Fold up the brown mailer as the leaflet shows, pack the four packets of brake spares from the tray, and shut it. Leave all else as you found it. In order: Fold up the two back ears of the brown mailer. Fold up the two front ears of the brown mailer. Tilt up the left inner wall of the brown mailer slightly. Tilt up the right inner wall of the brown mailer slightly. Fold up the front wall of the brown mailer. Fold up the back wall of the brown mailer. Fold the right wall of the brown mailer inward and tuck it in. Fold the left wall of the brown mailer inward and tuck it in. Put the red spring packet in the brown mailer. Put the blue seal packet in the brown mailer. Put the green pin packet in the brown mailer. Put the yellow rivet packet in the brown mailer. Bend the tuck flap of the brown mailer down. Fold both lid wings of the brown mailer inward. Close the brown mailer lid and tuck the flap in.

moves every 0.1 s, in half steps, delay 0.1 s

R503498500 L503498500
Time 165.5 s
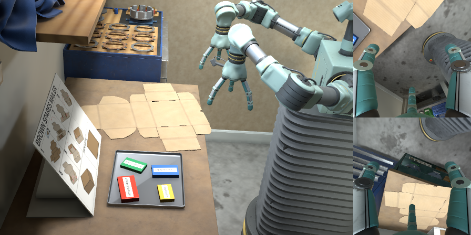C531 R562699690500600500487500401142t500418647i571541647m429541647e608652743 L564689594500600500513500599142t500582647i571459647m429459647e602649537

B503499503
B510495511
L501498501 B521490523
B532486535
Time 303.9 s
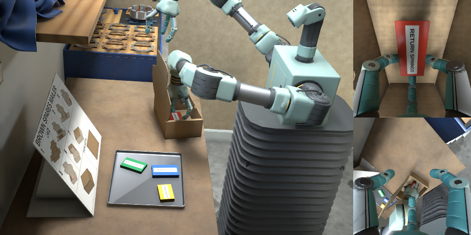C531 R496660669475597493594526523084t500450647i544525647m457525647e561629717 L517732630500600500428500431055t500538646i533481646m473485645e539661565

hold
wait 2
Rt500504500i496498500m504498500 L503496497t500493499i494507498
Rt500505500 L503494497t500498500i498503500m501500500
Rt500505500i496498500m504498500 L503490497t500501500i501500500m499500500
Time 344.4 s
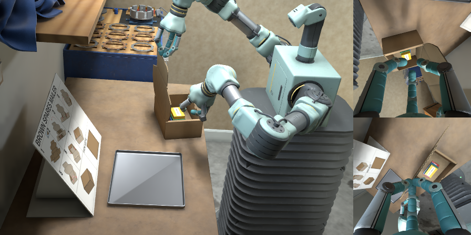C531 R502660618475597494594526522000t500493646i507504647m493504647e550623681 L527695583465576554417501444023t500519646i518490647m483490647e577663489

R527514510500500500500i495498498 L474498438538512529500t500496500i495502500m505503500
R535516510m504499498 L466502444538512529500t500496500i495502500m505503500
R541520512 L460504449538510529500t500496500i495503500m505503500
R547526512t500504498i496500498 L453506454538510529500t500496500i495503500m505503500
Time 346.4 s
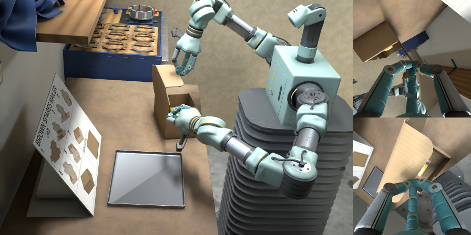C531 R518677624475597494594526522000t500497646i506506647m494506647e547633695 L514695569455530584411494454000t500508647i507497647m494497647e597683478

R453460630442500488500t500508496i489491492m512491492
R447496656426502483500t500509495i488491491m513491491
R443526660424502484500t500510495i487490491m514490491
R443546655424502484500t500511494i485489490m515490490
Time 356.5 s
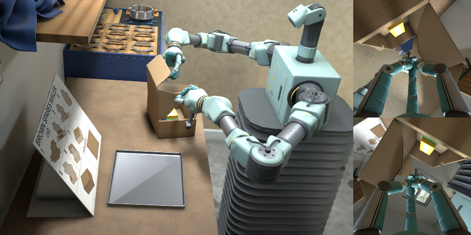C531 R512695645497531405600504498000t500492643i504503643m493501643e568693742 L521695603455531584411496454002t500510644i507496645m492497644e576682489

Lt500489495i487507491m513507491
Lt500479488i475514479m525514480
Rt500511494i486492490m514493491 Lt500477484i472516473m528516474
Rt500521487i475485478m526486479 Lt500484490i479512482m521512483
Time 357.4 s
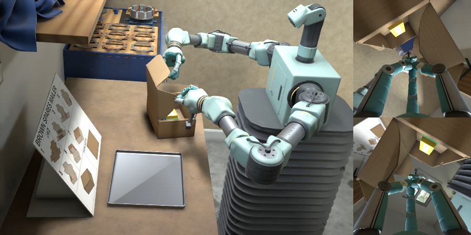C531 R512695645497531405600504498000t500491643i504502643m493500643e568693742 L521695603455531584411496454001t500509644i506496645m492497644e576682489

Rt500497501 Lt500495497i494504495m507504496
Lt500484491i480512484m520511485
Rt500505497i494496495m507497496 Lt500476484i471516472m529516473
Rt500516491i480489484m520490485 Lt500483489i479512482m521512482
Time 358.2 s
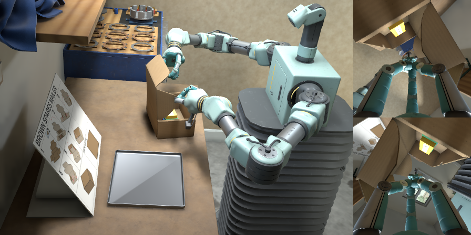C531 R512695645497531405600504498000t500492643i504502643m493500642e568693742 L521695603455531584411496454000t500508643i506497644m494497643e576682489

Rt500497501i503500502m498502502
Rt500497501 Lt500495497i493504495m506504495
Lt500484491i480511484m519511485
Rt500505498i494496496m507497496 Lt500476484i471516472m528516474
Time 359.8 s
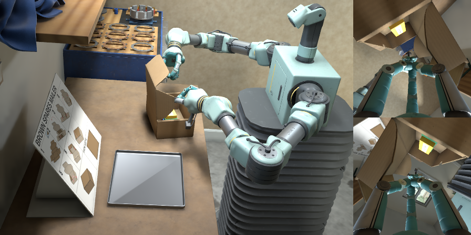C531 R512695645497531405600504498000t500490643i506501643m493501643e568693742 L521695603455531584411496454000t500507643i505497643m495498643e576682489

Rt500512493i484492488m515492489 Lt500502501i500501501m499500501
Rt500505497i492496495m507496495 Lt500503501i502500501m498499501
Rt500498501i500501501m499500501
Rt500497501i501502502m497501502
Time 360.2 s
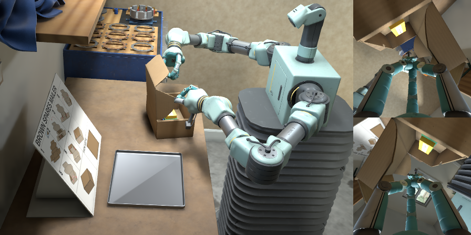C531 R512695645497531405600504498000t500491643i505501643m494501643e568693742 L521695603455531584411496454001t500510644i507497644m492497644e576682489

Lt500490495i489507492m511506493
Ri500501500m499500500 Lt500480488i476513481m523513482
Rt500509496i488493492m511494493 Lt500477485i473515476m527515477
Rt500520489i476486480m524487481 Lt500484491i480511485m519511486
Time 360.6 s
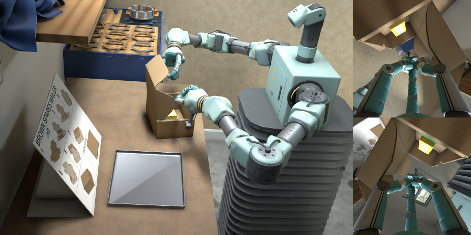C531 R512695645497531405600504498002t500489644i506503645m491502644e568693742 L521695603455531584411496454000t500508643i505498643m494498643e576682489

Rt500523485i473485475m527486476 Lt500491495i488507492m511507492
Rt500515491i481489484m520490485 Lt500498499i495502498m504502498
Rt500508495i488492491m512494492 Lt500502501i501499501m498499501
Rt500502499i496497498m504498498 Li501499501
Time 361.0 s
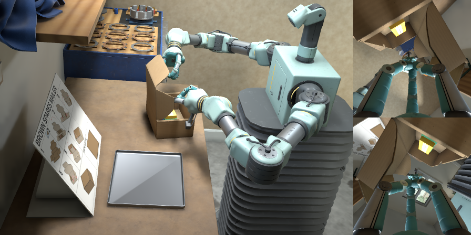C531 R512695645497531405600504498000t500492643i504502643m493500643e568693742 L521695603455531584411496454000t500509644i506498644m494497644e576682489

Rt500497501i502500501m498501501 Lt500501500
Ri502500501 Lt500497498i495502498m504503498
Lt500487492i483509487m517510488
Rt500503498i496497497m505498497 Lt500478485i473515475m527515476
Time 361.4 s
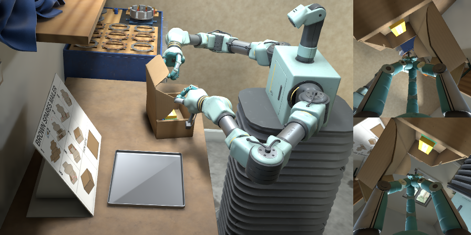C531 R512695645497531405600504498002t500489644i506503645m491501644e568693742 L521695603455531584411496454000t500509644i506497644m493497644e576682489

Rt500515492i483490487m518491488 Lt500478484i473515473m527515474
Rt500523485i473484474m528485476 Lt500480486i475514477m525514477
R506496511t500516489i479488481m521489482 L510494490t500486489i481511482m519511482
R509492534t500493499i503501497m498502497 L524492473t500510500i504498498m497498498
R509488562t500471503i533518504m470519504 L535486447t500531504i533482505m468482505
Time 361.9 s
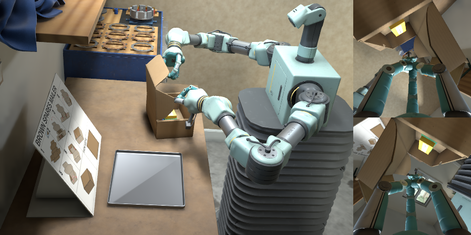C531 R512695645497531405600504498000t500492643i504502643m493500643e569693742 L521695602455531584411496454000t500507643i505498643m494499642e577682489

R502482586t500458504i543524505m463522505 L541484422t500543504i542476505m460477505
R492480591501500499500t500465503i537521504m466521504 L533482412500500497500t500536502m465479504
R485482581503500494500t500482500i519511500m482512500 L519484418500502492500t500518500i518489500m482489500
R479486564506500489500t500495500i505504499m493506500 L507486431500502486500t500505500m494496499
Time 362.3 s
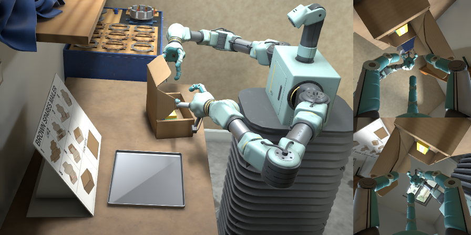C531 R512693656497531405600504498073t500454647i539521648m462519647e574691746 L527693592455531584411496454075t500547646i540478648m461479647e588678482

R475488551507500484500m499502500 L498488442500504480500t500500501i500499500m499499500
R468488538510500482500t500501500i499500500 L488486452501504479500t500498500m501500500
R462484521511500483500m501500500 L476484465501506479500i498500500m502500500e493494501
R455482503511502483500t500501500i499499500m501500500 L463482478501506479500t500498500
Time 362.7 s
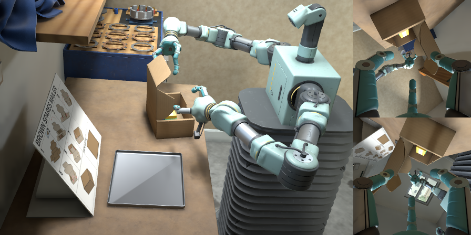C531 R508691666499535406600496497086t500449646i545525647m456524647e572688746 L527691582459535584411504455087t500552647i545475647m455476647e596676478

R452482489510502484500t500501500i499499500m501500500 L453482490500506480500i498501499
R450484479508502486500t500501500m501500500 L448484499501504482500m501500500
R452484475508500486500t500501500i499500500m501500500 L446484503500504483500i499501500
R453484473507500487500t500501500i498500500m502500500 L448484505500502483500m501500500
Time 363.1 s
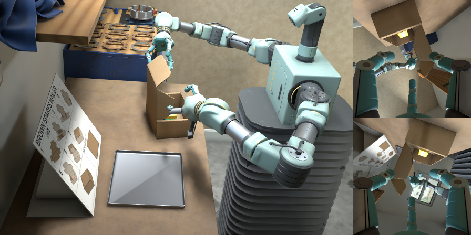C531 R500689666502540408599487496084t500450646i544524647m456525647e564683740 L520689579466539586410515458083t500550646i543475646m456476647e591675480

R455482475507500487500 L448482505500502483500t500499500i499500500m501500500
R455482475507502487500 L448484505500502483500
R455482475508502486500 L446484503500502483500
R453484473508502486500 L446484503500504483500
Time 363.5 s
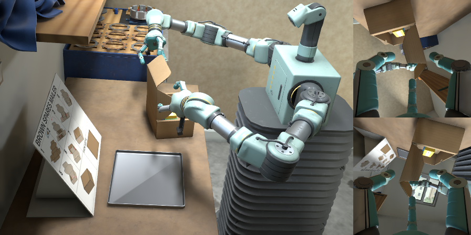C531 R492687662505543410598480496082t500451646i542525647m458525647e556679731 L512687579472541586412524460082t500549647i542476647m457475647e583674485

R452484475508500486500 L446484503500502483500
R460486478507500490500 L455486503500502486500
hold
R493492493
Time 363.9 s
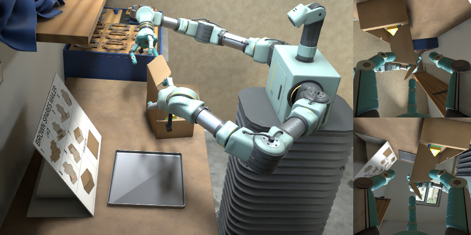C531 R484685658508547412596473495081t500451646i542525647m458525647e547673720 L503685580477544587414532461082t500549647i542476646m457475647e574672490

hold
hold
hold
hold
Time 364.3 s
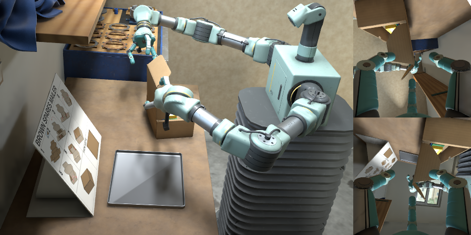C531 R483684657508548413596472494081t500451646i542525647m458525647e546672718 L501685580478544587414533461082t500549647i542476646m457475647e573672491

hold
hold
R506498500
hold
hold
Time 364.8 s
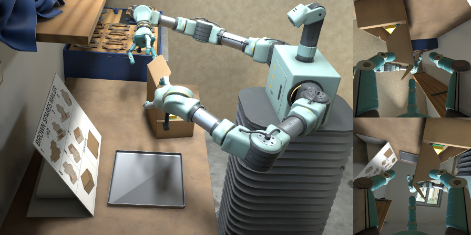C531 R483684657508548413596472494081t500451646i542525647m458525647e546672718 L501685580478544587414533461082t500549647i542476646m457475647e573672491

hold
R508500489 L499500513
R510502476 L495502525
R513504465 L493504538
R514504463499502499500 L493504541501500499500
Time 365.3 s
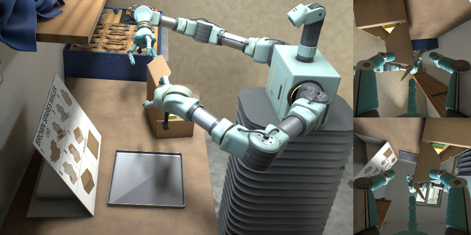C531 R483685655508548413596472494081t500451646i542525647m458525647e546673719 L501685582478544587414533461082t500549647i542476646m457475647e572672492

R521502465494506494500 L502502541507496499500
R527500467490508493500 L510500541513492499500
R531498463493504499500 L512496545507496501500
R528494457499496507500 L507494549499504507500
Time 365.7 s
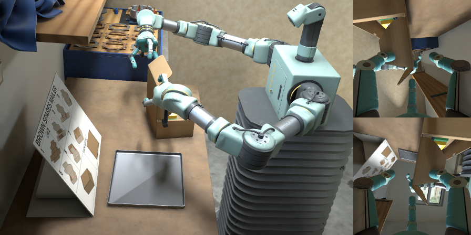C531 R486686649507545411595469492081t500451646i542524647m458525647e547676721 L500686588476541588415536461082t500549647i542476646m457475647e570673494

R521492450506488517500 L497492551487514513500
R517492455509482525500 L497492548482518521500
R538500470507480547500 L521500541475520540500
R564510487503478568500 L553510535469520560500e507468496
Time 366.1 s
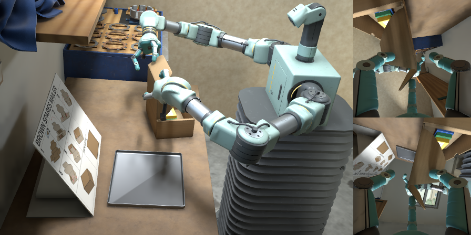C531 R489685642508548413598478498081t500451646i542525647m458525647e547677720 L500685596479545587410527465082t500549647i542475646m457475647e565672498

R582520502502482578500 L575520532464518571500
R589524507503484579500 L581522532462514570500m501500500
R579530505506490574500 L574528528462510564500i500501501
R571536502507492566500i499499500 L565534525465508558500m502500500
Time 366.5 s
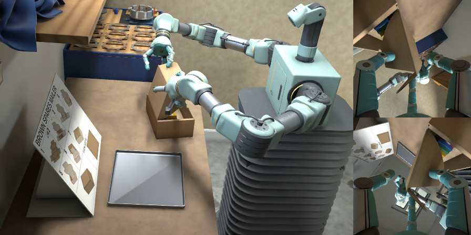C531 R501688642497551414598519507081t500451646i542524647m458524647e555682730 L510688601469552579405486472082t500549646i542476646m457476647e568665497

R559538502506494559500 L555538521471506553500
R551536503503494551500 L547536518475504545500i499501500
R535526501502496535500 L531524511483502531500
L517512506
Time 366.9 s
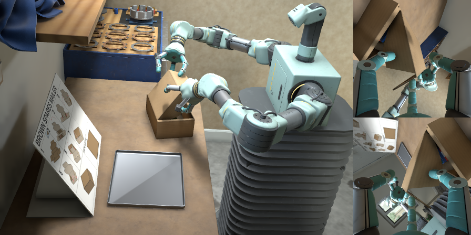C531 R510694643483550415586550512081t500451646i542524647m457524647e565687740 L519695604456555572412456480082t500549646i543476647m457476646e569661496

R507502499500498506500 Li498500500m502499500
hold
Rm502501500
hold
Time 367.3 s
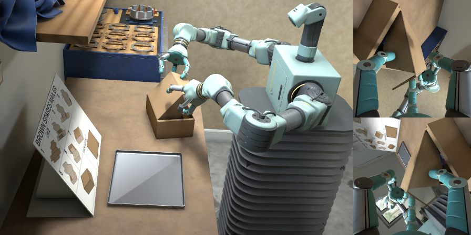C531 R511695643481549415583554513081t500451646i543524647m457524647e568688742 L520696605454554570414452481082t500549646i543476647m457476646e569661497

R504498499501500499500i498501500 L500490494i497500499
R507500501508500497500 L493468476496498496500e516468496
R511500503514502494500 L473448462489496489500m503500500e518440501
R514502506518502493500 L436442465473490476500m501500500
R516500507520502491500 L404454484459486462500i499500500m499501500
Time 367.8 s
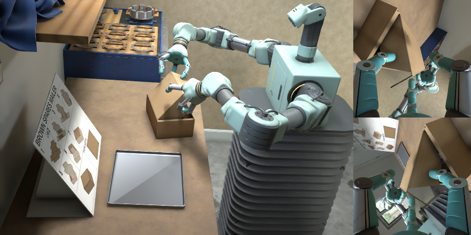C531 R511696643482552416584552514082t500451646i542524647m457524647e567687742 L518693602455557569414453482080t500549646i541476646m459475647e570657496

R514502508520502491500 L386476511450484454500i501500500
R511502508520502491500m503501500 L383496533446484449500
R511502508518502493500 L394518553449484452500
R513500507517502494500 L406534564452484455500
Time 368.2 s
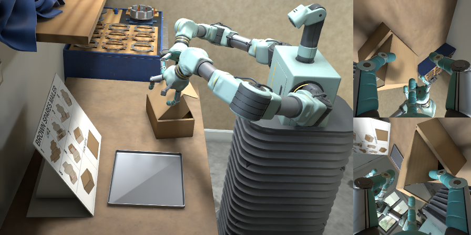C531 R513697645484561423587546518082t500451646i542525647m457524647e566683741 L502689600466580549406470484080t500549646i541476646m458476646e561642513

R511500506516502496500i501499500 L424544566459486462500
R511500503514502494500 L440546558464488471500
R509500503513502496500m504501500 L449542551470490476500
R508500500510502496500 L455542546473492479500
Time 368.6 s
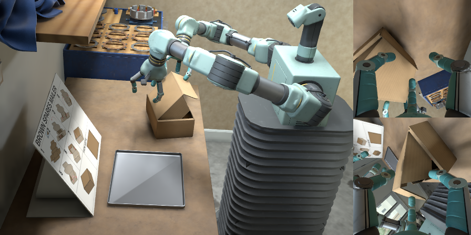C531 R515697646485568429588541521081t500451646i542524647m457524647e565679741 L488695610485595525402489482080t500549646i541476646m458476646e548639545

R510500501513500496500 L463556543477492480500
R511500503514500494500 L478582540482494485500
R507510499520490500500e482476485 L495600531487494490500
R499526487527472513500 L513604518
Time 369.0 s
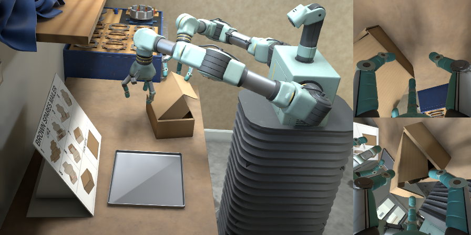C531 R516698647487573433590537523081t500451646i542524647m459525647e564677740 L482704617496599512402498478080t500549646i541476646m458476646e543646570

R494540477533474521500 L521580507
R496546476537500522500m502500500 L520548500
R498542482535530521500 L511520497500500500500
R501536487534546517500m501498500
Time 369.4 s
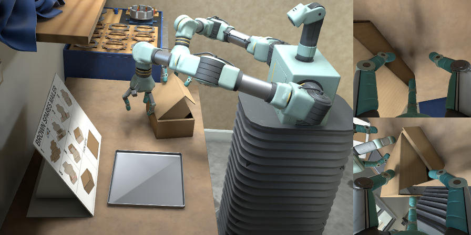C531 R516703645487582444584539538080t500451646i542524647m460526646e559673735 L483719619498600508403500477080t500549646i541476646m458476646e541653571

R504536493530546515500t500501500m500498500 Li501500501
R508538494527542518500m499497500 Li501499501
R510534499518532518500t500503500m499496500
R510524499511520514500 Li500498500
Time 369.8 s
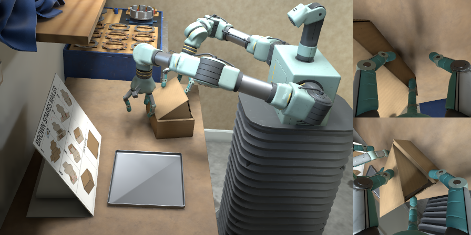C531 R515709645468588464587542525081t500450646i542524647m460527646e556670731 L484720619498600508403500477081t500549646i542477647m458476646e541654572

Rm498495500
Rt500504500
Rm497494500
Rt500505500m497494500 Li500498500
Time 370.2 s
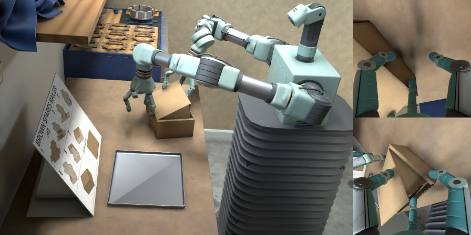C531 R516712645459587471586547520082t500449646i542524647m460527646e554669730 L484720619498600508403500477081t500549646i542476647m458476646e541654572

Rt500506501m497493501
hold
Rt500507500m498494500 Li500498500
Rt500504499i496498499m504495499 L504496496
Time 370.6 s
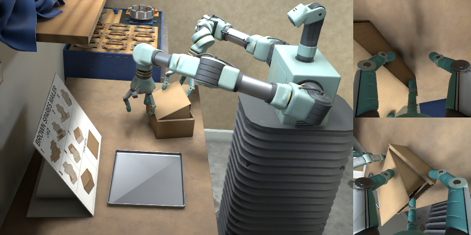C531 R516712645459587471586547520082t500450647i542524647m458525647e554669730 L484720619498600508403500477081t500549646i542476647m458476646e541654572

Rt500506499i492496499m509495499
Rm509495499
Li500498500
Rm505495499
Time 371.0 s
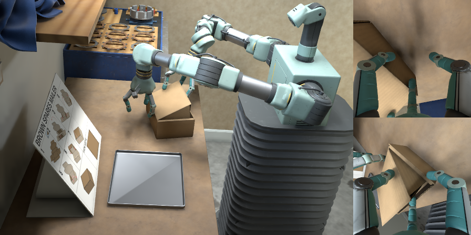C531 R516712645459587471586547520076t500451647i537521646m460525647e554669730 L484720619498600508403500477081t500549646i542476647m458476646e541654571

Rt500504500i499499500m502495500
R503500500500502494500t500503500i499500500m501497500
R507500501497508480500t500501500i499500500m500499500
R513502501494510460500t500499500i501501500m499500500 Li501498499
R516506507490500445500t500498500i502501500m498501500
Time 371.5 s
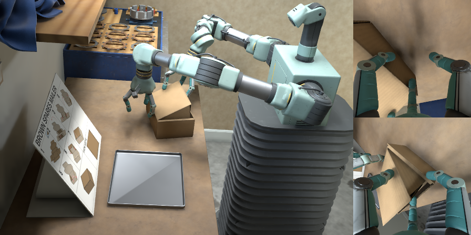C531 R517712645463588472588543519077t500449647i537521646m461526647e554669730 L484720619498600508403500477081t500549646i542476647m458476646e541653571

R513512510487480436500t500499500i502502500m497500500
R506518517483456435500i501502500 Li501498500
R500518520481442439500
R499510516483452458500
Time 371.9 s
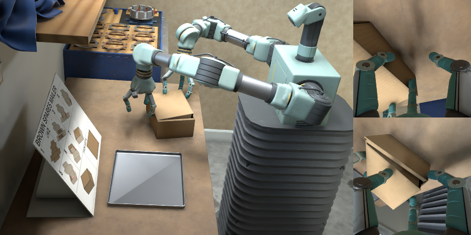C531 R519715647496593465595514528082t500446646i539522646m459527647e554671729 L484720619498600508403500477081t500549646i542475646m458476646e541653571

R500504506490470476500
hold
Rt500502500
Li500500501
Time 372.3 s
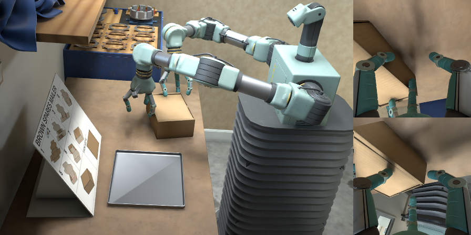C531 R519715649515591460590504543083t500446646i539522646m459527647e552672728 L484720619498600508403500477081t500549646i542475646m458476646e541653571

Rt500502501
R504490499t500498501i508504500m495502500 L503478497t500506500i506497500m494496500
R506468497t500497501i508505500m495501500 L499440496i507496500
R504442499m495500500 L507404484i507496500
R503422500t500499500i503502500 L522382466i502499500m498499500
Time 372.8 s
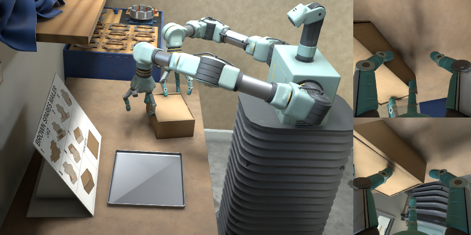C531 R519713649516591461590503543091t500444647i545526646m455528647e552670727 L483715619498600508403500477092t500554647i547472647m454473647e542650572

R500414508t500502500 L549388439i499501500
R497418520 L573410412
R490422535 L591430393
R486428554 L604442381
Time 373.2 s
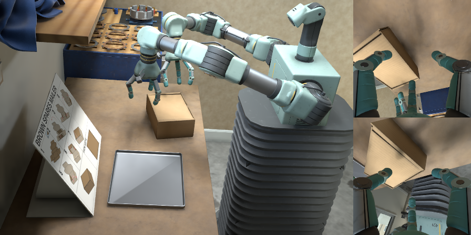C531 R519702650516590460590503544093t500445647i547527646m453527647e552665727 L489700612498600508403499477094t500555647i548472647m453473647e545639562

R482434569 L608444376
R481438582 L612446375
R478440588 L614446373
R478442591 L614446373
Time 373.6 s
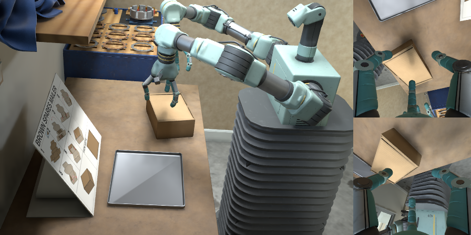C531 R516691660516590460590503544092t500445647i547527646m453527647e556658729 L505691593497600508403499477093t500555647i548473647m453473647e556629537

R479448578 L600452388e587474392
R488464552500500500500 L567466423
L535484462
L511494489
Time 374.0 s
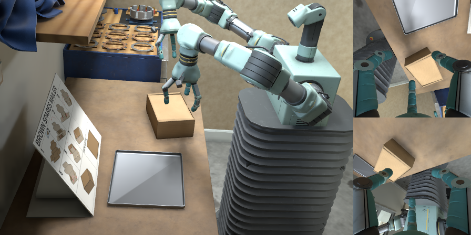C531 R512683673516590460590503544092t500446647i547527646m453527647e559653731 L521683575497600509403499477093t500555647i548473647m453473647e570624517

hold
hold
hold
hold
